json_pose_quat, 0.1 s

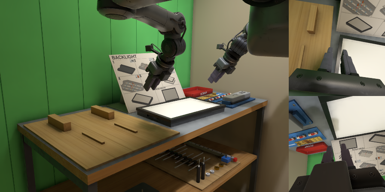R 486 -423 151, 62 -5 -79, 8 100 0, 24. L 562 -68 152, 62 -6 -78, -8 -100 0, 24. Base. Camera -152 641 342, 71 -67 -22, -69 -73 0
{"right": {"position": [0.486, -0.423, 0.151], "rotation": [0.327, 0.038, 0.944, -0.011], "gripper": 0.024}, "left": {"position": [0.562, -0.068, 0.152], "rotation": [0.016, 0.944, -0.039, 0.328], "gripper": 0.024}, "base": [0.000, 0.000, 0.000]}

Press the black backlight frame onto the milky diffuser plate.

{"right": {"position": [0.480, -0.423, 0.164], "rotation": [0.326, 0.038, 0.945, -0.012]}, "left": {"position": [0.556, -0.058, 0.163], "rotation": [0.014, 0.944, -0.039, 0.326]}}
